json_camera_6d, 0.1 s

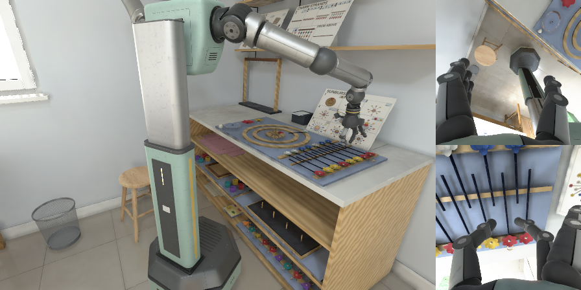R 656 -19 1145, 11 89 43, 87 -30 40, 32, tips 0 -31 145, 23 101 131, 0 18 147, -23 98 133. L -223 -600 1441, 1 92 38, 85 19 -50, 126, tips 0 76 145, 23 -74 147, 0 -74 147, -23 -74 147. Base. Camera 1308, -2 -92 -38
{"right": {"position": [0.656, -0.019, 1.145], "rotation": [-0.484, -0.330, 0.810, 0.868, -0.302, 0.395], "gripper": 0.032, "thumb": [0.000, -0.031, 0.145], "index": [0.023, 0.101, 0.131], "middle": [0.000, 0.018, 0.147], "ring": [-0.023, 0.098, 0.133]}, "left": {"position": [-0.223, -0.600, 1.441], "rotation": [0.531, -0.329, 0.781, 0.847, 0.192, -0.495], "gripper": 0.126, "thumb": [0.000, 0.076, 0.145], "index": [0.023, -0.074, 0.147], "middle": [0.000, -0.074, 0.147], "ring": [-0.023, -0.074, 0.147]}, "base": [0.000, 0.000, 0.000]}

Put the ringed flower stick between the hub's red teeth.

{"right": {"position": [0.656, -0.019, 1.145], "rotation": [-0.484, -0.330, 0.811, 0.868, -0.302, 0.395], "gripper": 0.021, "thumb": [0.000, -0.022, 0.145], "index": [0.023, 0.102, 0.129], "middle": [0.000, 0.016, 0.147], "ring": [-0.023, 0.103, 0.129]}, "left": {"position": [-0.223, -0.600, 1.441], "rotation": [0.531, -0.329, 0.781, 0.847, 0.192, -0.495], "gripper": 0.126, "thumb": [0.000, 0.076, 0.145], "index": [0.023, -0.074, 0.147], "middle": [0.000, -0.074, 0.147], "ring": [-0.023, -0.074, 0.147]}, "base": [0.000, 0.000, 0.000]}
